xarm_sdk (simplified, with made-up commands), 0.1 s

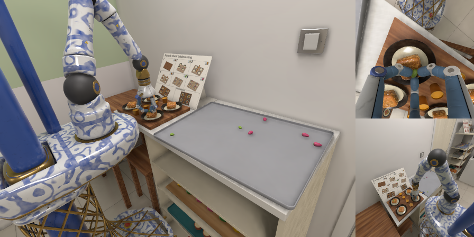R 361 107 50, 1 1 -100, -4 100 1, 14, tips 0 -14 132, 13 8 132, -13 7 132. Base. Camera -90 -699 460, 55 70 -46, 75 -65 -11
arm.set_servo_cartesian([361.1, 106.7, 50.1, 179.7, 0.3, -177.9])
arm.set_gripper_position(81)
arm.move_thumb(0.0, -14.1, 132.2)
arm.move_index(13.2, 7.7, 132.3)
arm.move_middle(-13.1, 7.4, 132.4)
base.move(0.0, 0.0, 0.0)

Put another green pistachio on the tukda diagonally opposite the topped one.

arm.set_gripper_position(48)
arm.move_thumb(0.0, -12.9, 132.2)
arm.move_index(11.0, 6.6, 132.2)
arm.move_middle(-9.1, 5.5, 132.5)
base.move(0.0, 0.1, 0.0)
